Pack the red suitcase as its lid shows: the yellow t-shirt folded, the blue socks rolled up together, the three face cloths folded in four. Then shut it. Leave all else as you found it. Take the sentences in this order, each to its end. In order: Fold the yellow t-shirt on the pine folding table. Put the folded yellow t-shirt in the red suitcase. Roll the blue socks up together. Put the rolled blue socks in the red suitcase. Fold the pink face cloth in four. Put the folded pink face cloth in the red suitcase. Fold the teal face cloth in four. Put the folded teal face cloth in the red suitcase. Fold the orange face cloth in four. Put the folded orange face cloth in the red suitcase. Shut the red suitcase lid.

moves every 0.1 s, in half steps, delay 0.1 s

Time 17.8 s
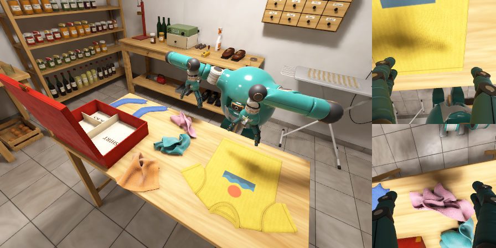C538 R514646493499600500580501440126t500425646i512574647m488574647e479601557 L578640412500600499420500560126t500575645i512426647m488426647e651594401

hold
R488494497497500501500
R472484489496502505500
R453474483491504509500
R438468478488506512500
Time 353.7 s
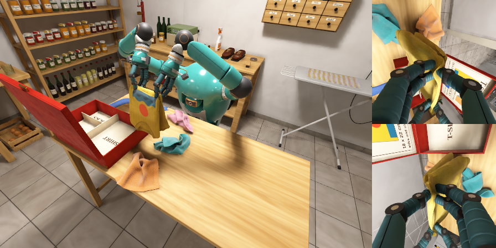C538 R447592430488584446543553573002t500488645i512508645m488506647e412582511 L474590414459584464457447427000t500511645i512495645m488496647e558582425

B500464500
B500465499
B500467499
B500468500
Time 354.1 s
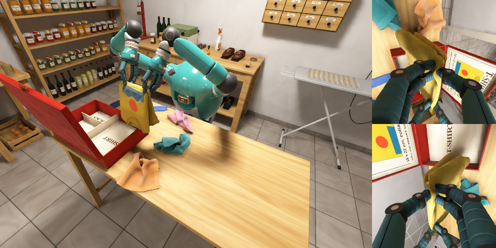C538 R436592437488584446544553573002t500488645i512508645m488506647e402582517 L462590421459584464457447427000t500511645i512495645m488496647e548582431

L503500499499498502500 B500470500
L501500498 B500471500
L501500498500500500500 B500473499
B500474499
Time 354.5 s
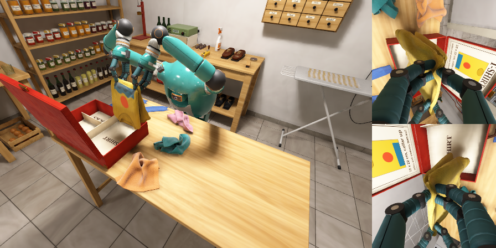C538 R424592444488584446544553573002t500488645i512508645m488506647e391582524 L451590428458583463457447427000t500511645i512495645m488496647e537582437

B500476500
R500500500 B500478500
B500480500
B500481500
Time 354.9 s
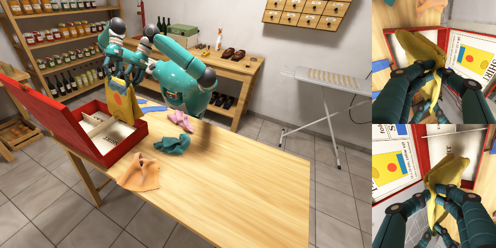C538 R415592449488584446544553573002t500488645i512508645m488506647e381582529 L441590433459584464457447427000t500511645i512495645m488496647e527582442

B500483500
B500486499
B500488499
B500490500
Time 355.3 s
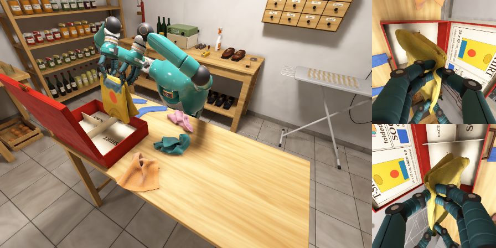C538 R408592453488584446544553573002t500488645i512508645m488506647e375582533 L435590437459584464457447427000t500511645i512495645m488496647e521582446

B500492500
B500494500
B500496500
hold
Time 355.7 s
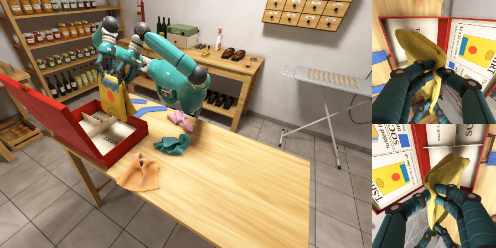C538 R405592455488584446544553573002t500488645i512508645m488506647e372582535 L432590439459584464457447427000t500511645i512495645m488496647e517582448

hold
hold
hold
hold
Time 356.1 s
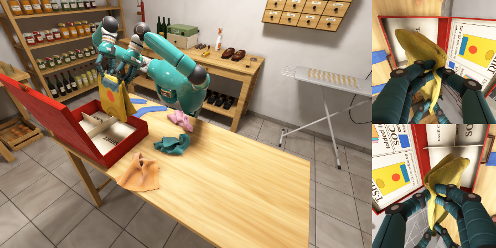C538 R405592455488584446544553573002t500488645i512508645m488506647e371582535 L432590439458584464457447427000t500511645i512495645m488496647e517582448

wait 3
R500500500
hold
R499500497 L499500497
R496502494 L497502492
R493506486 L493506486
R491508481499500502500 L491508482497500501500
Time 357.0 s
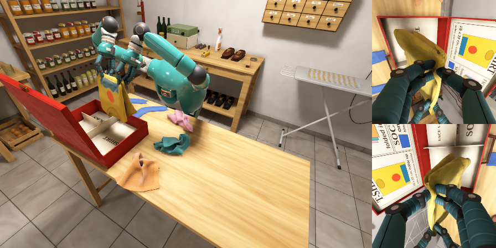C538 R404592454488584446544553573002t500488645i512508645m488506647e372582535 L431590438458583464457447427000t500511645i512495645m488496647e517582448

R489508477497500501500 L490508480
R489506477497498501500 L490508478
R489508477497498501500 L490508478499498502500
R489508477497500501500 L490508478496498503500
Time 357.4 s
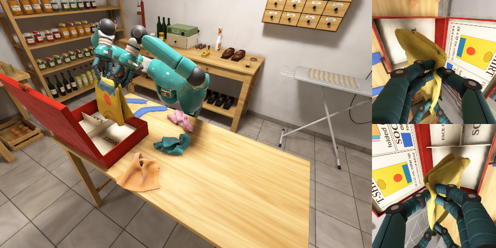C538 R402594449488583445543554573002t500488645i512508645m488506647e372583533 L429592433458583463457446428000t500511645i512495645m488496647e516584447

R489508477497500501500 L490508478
R490508478 L489508477
R490508480497500501500 L489510477
R488510479 L490510478497500501500
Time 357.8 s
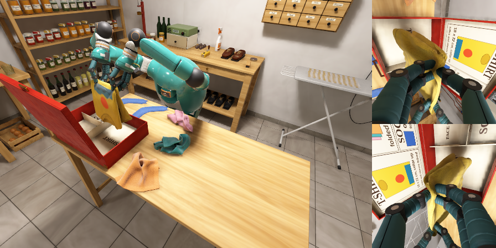C538 R400596443488582444542555572002t500488645i512508645m488506647e373585531 L426594428458582462458445428000t500511645i512495645m488496647e514586447

R489510477497500501500 L490510478
R489510477496500503500 L488510479496498503500
R488508479 L488510479
R488508479 L490510480
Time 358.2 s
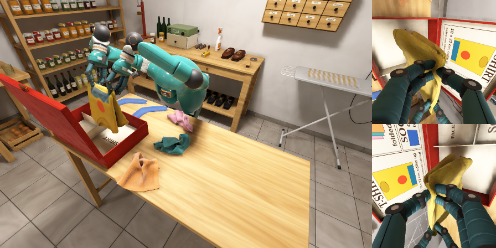C538 R397598439487581443541557571002t500488645i512508645m488506647e373586529 L424596424457581460459443429000t500511645i512495645m488496647e514587446

R490510478497498501500 L490510478497500501500
R490512478 L490510478
R488510479497500501500 L490510478
R488510479497500501500 L488510479499500502500
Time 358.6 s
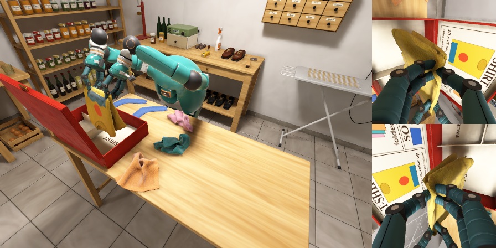C538 R395600434487580442541558571002t500488645i512508645m488506647e374589527 L421599418457580459459442429000t500511645i512495645m488496647e512589446

R488510479497500501500 L488510479496500503500
R488510479e504500495 L490510480
R488510479497500501500 L490510480
R490510480496500503500 L490512480499498502500
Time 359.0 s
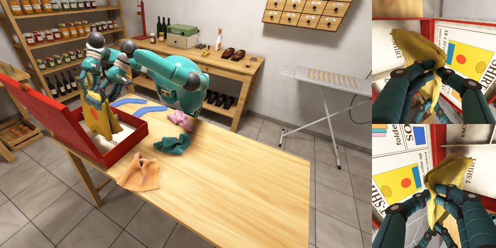C538 R392602430486580441540559570002t500488645i512508645m488506647e374589525 L419601414456579458460441430000t500511645i512495645m488496647e510590446

R488512479 L490512480497500501500
R488512479497500501500 L489512477497500501500
R490512480 L488510479497500501500
R490512480497500501500 L490512480497500501500
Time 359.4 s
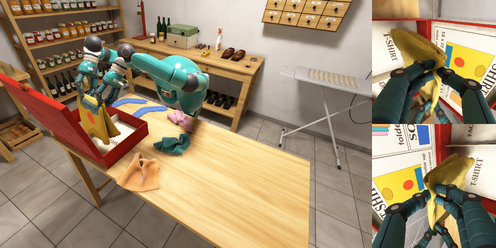C538 R390605425486578440539560569002t500488645i512508645m488506647e375591524 L417603410456579457460440431000t500511645i512495645m488496647e508592445

R488510479 L490512480496500503500
R487512481497502501500 L490512480
R489512482 L490512480
R490512480496500503500 L488514479497500501500
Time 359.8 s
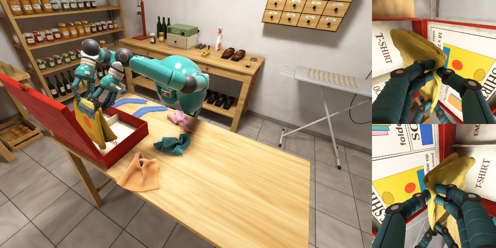C538 R387608421485578439540562568002t500488645i512508645m488506647e376592522 L414606405455577456461438432000t500511645i512495645m488496647e507594445

R488514479 L488514479
R487514481 L490512480
R489512482497500501500 L490512480497500501500
R490512480 L489514482
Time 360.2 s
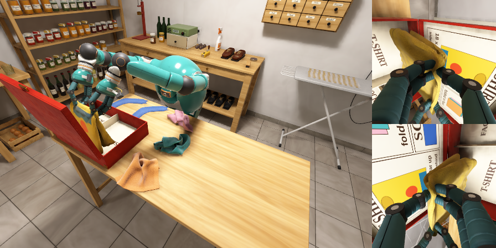C538 R385610416484577438539563568002t500488645i512508645m488506647e377594519 L412608401454577455461437433000t500511645i512495645m488496647e504595445

R487514481497500501500 L489516482496500503500
R487514481497500501500 L490514480
R489516482496500503500 L490514480
R491516482 L491514482497500501500
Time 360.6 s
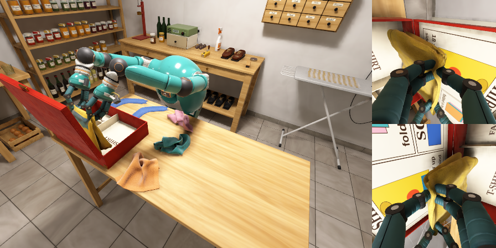C538 R382614411483575436538565566002t500488645i512508645m488506647e379597517 L409612396453575454462436434000t500511645i512495645m488496647e501598446

R489514482497500501500 L491516482496500503500
R489514482497502501500 L491516482
R491514482497502501500 L491514482497500501500
R492512488497500501500 L492510485497500501500
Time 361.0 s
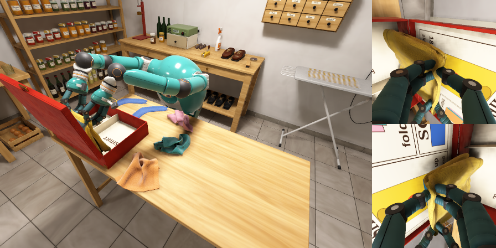C538 R380617408483574435538566565002t500488645i512508645m488506647e380599515 L407615393452574453463434435000t500511645i512495645m488496647e500599445

R494508493 L495508491
R497502496
hold
hold
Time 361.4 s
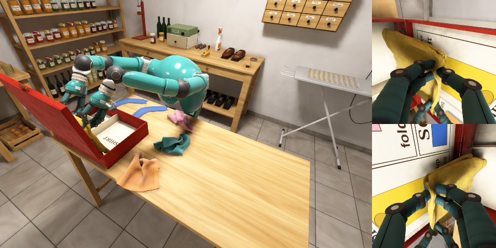C538 R379618406483574435537566565002t500488645i512508645m488506647e381600514 L406617391452574452463433435000t500511645i512495645m488496647e499600446

R500500500
hold
hold
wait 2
R500504504 L501504503
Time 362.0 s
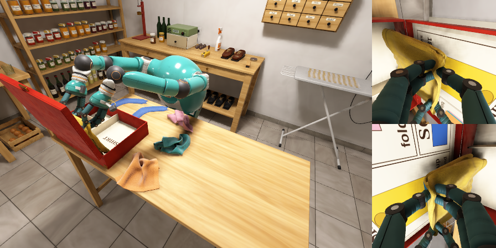C538 R379618406483574435537566565002t500488645i512508645m488506647e381600514 L406617391452573452463433435000t500511645i512495645m488496647e499600446

R503508508 L504508506
R506512511 L506512511
R508514512 L507514514
R507516514 L508516515501498498500
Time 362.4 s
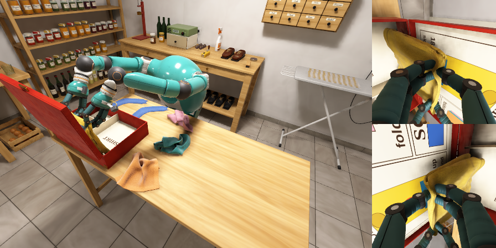C538 R380620408483573434537567565002t500488645i512508645m488506647e379601516 L407618393452573452463433435000t500511645i512495645m488496647e501601445

R506516516502500501500 L508514515
R508514517503500499500e487496514 L508514515503500499500
R508512515e487498514 L508514515
R510512516 L510512516
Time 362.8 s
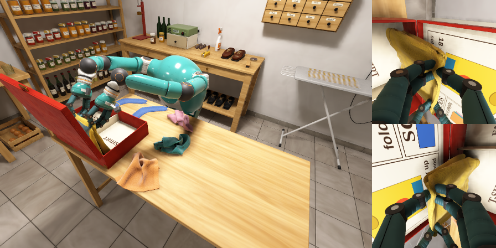C538 R382623411483574435537566565002t500488645i512508645m488506647e375601518 L409622396453574452463434434000t500511645i512495645m488496647e504602443

R509514518503500499500 L510512516503500499500
R508510517 L510512516
R510510516503500499500 L509510518
R509512518 L509510518501500498500
